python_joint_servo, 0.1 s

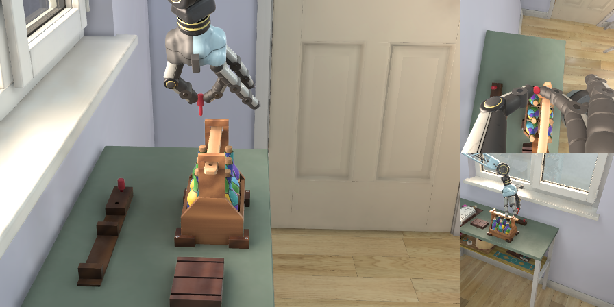R joints -27 61 -63 99 41 42 130, 727 -286 240, -1 -43 -90, -100 -7 5, 8, tips 0 -18 175, 30 99 175, 0 13 177, -30 107 171. Torso joints 582. Base. Camera 605 906 670, 5 -90 -42, -100 -5 1
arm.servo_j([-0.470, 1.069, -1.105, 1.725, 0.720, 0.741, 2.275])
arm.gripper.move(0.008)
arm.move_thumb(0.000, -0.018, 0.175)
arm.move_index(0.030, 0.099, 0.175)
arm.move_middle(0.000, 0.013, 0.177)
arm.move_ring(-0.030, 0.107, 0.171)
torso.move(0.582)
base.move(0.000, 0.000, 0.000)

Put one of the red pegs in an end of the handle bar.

arm.servo_j([-0.492, 1.065, -1.116, 1.791, 0.725, 0.719, 2.290])
arm.gripper.move(0.000)
arm.move_thumb(0.000, 0.002, 0.165)
arm.move_middle(0.000, -0.018, 0.161)
arm.move_ring(-0.030, 0.109, 0.170)
